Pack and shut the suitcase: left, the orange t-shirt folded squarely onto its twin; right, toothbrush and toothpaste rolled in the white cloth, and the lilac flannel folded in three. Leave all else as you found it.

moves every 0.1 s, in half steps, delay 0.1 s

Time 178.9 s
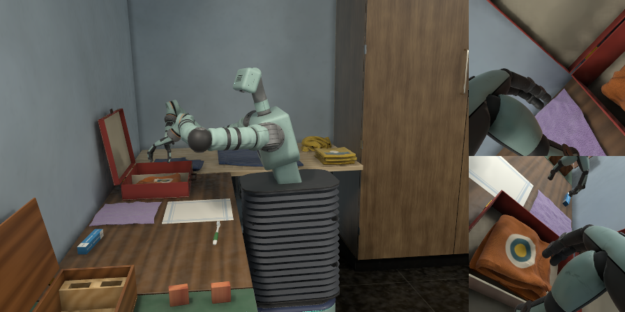C514 R416609769499600495481495402061t513502604i518576605m503576605e466614818 L415612693487599500599513505061t513497604i517424606m503424605e467578622

B500559500
B500562500
B501561500
B501558500
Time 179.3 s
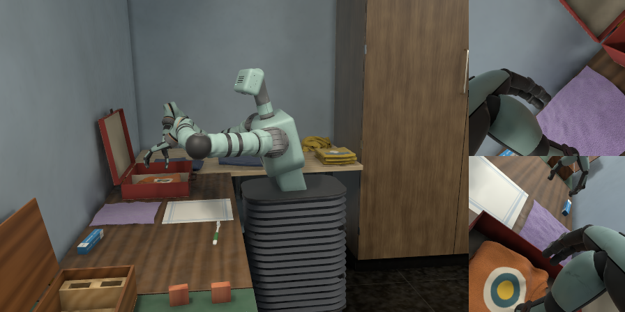C514 R417609742499600495481495402061t513502604i518576605m503576605e468615791 L416612666487599500599513505061t513497604i517424606m503424605e468578596

B500553500
B500545500
B500535500
B500523500
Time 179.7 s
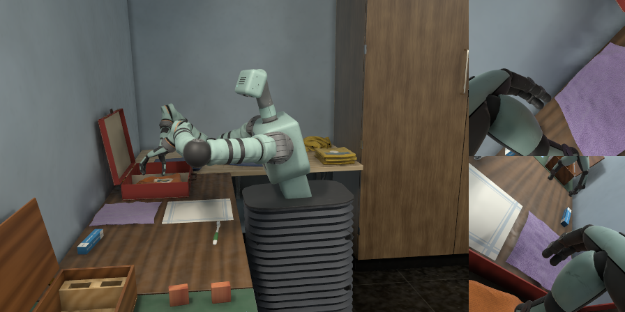C514 R418609720499600496481496402061t513502604i518576605m503576605e469615771 L417612645487599500599513505061t513497604i517424606m503424605e469578576

B500510500
hold
hold
hold
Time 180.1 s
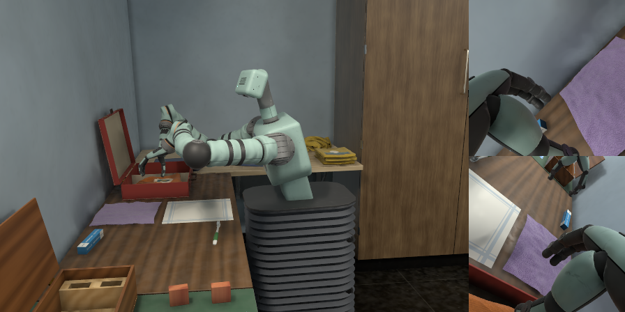C514 R418610720499600495481495402061t513502604i518576605m503576605e469615769 L417612644487599500599513505061t513497604i517424606m503424605e469578573

hold
hold
hold
hold
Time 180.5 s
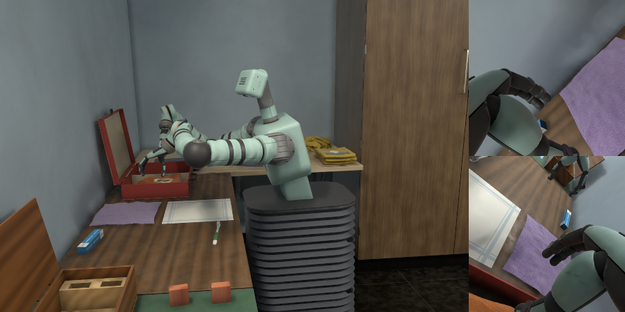C514 R418609719499600495481495402061t513502604i518576605m503576605e469615769 L417612643487599500599513505061t513497604i517424606m503424605e469578573

hold
hold
L495498484t500498500m500502500
L487502469499502502500t500499500i500499500m500501500
